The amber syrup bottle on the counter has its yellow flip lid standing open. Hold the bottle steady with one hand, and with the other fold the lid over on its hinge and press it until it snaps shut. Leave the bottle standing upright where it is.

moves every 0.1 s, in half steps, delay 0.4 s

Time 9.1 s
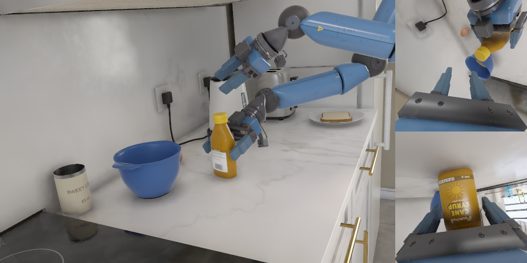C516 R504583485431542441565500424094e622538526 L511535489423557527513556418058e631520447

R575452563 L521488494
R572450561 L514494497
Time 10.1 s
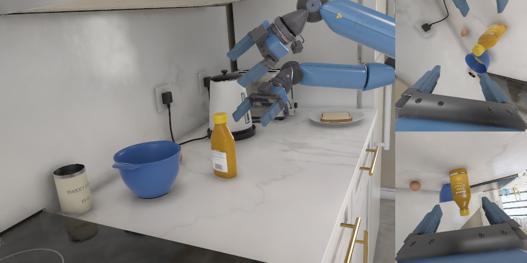C516 R528568506431542441565500424094e648546531 L520529486423557527513556418094e635525445

hold
R500498500 L502498500
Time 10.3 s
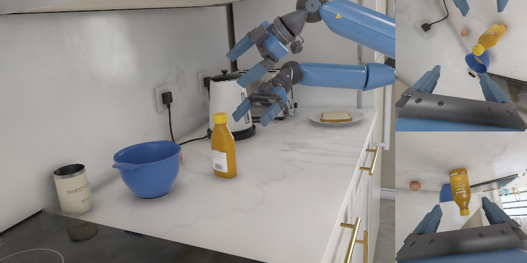C516 R528568506431542441565500424094e648546531 L520529486423557527513556418094e635525445

hold
hold
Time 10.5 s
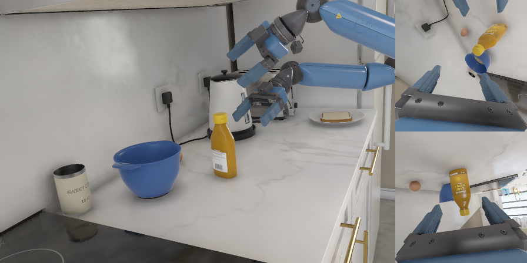C516 R528568506431542441565500424094e648546531 L520529486423557527513556418094e636525445

hold
hold
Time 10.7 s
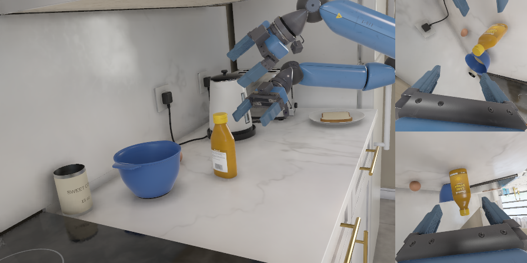C516 R528568506431542441565500424094e648546531 L520529486423557527513556418094e636525445

hold
hold
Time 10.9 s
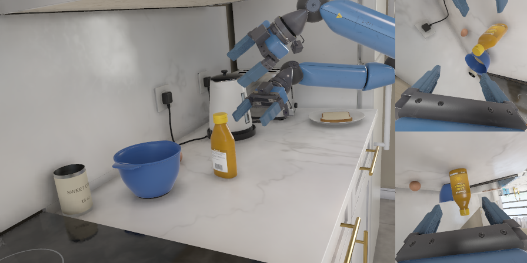C516 R528568506431542441565500424094e648546531 L520529486423557527513556418094e636525445

hold
hold
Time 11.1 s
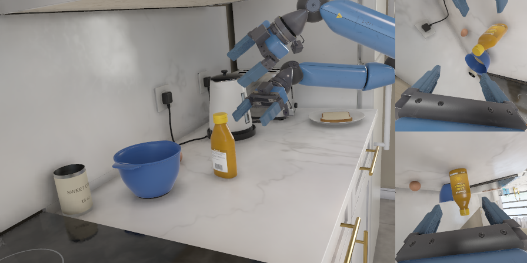C516 R528567506431542441565500424094e648546531 L520529486423557527513556418094e636525445

done
